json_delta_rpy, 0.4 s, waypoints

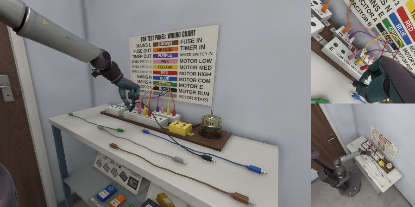R 581 -44 113, 2 -20 -98, 100 -1 3, 1, tips 15 36 124, 16 58 125, 6 45 62, -10 43 56, -22 42 51. Base. Camera 107 -543 302, 77 59 -25, 60 -80 0

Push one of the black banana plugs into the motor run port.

{"arm": {"position": {"x": 72.3, "y": -45.6, "z": 20.0}, "rotation": {"roll": -29.2, "pitch": -0.9, "yaw": -0.6}, "thumb": {"thumb_x": 1.2, "thumb_y": 11.6, "thumb_z": -3.9}, "index": {"index_x": 1.9, "index_y": -11.9, "index_z": -4.1}, "middle": {"middle_x": 0.0, "middle_y": 0.1, "middle_z": 0.0}, "ring": {"ring_x": -0.2, "ring_y": 0.3, "ring_z": -0.2}, "little": {"little_x": 0.4, "little_y": 0.0, "little_z": 0.0}}, "base": {"forward": 0.0, "left": 0.1, "turn_left": 0.0}}
